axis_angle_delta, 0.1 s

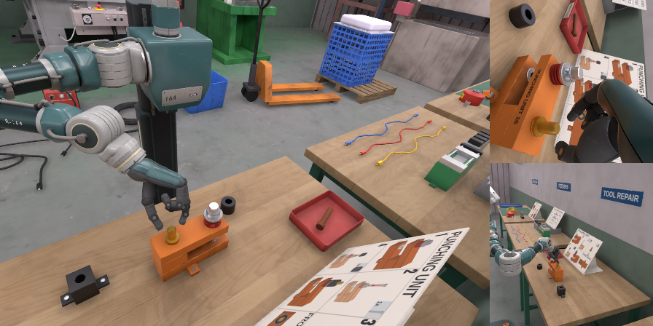R 496 -188 155, 55 -13 -82, 21 98 -2, 18, tips 15 24 124, 15 70 125, 7 44 74, -10 40 66, -21 39 59. Base. Camera 832 -311 593, -60 52 -61, 57 81 14

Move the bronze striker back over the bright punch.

position: 0.0 0.0 -0.1; gripper: 1.8; thumb: 0.0 -0.1 0.1; index: 0.0 0.1 0.1; middle: 0.0 0.0 0.0; ring: 0.0 0.0 0.0; little: 0.0 0.0 0.0
base: 0.0 0.0 0.0
